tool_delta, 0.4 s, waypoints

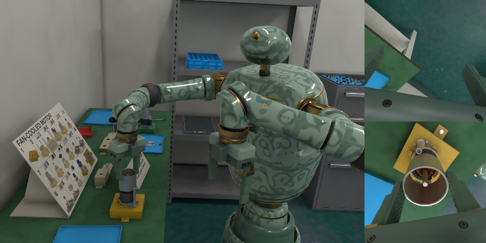R -155 530 965, 0 100 1, 70 0 71, 58. L 128 403 692, 0 100 0, 52 0 -86, 110. Base. Camera 672, 2 33 94, 100 -5 0

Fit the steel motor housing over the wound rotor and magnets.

R500499510500500500494 L500500500
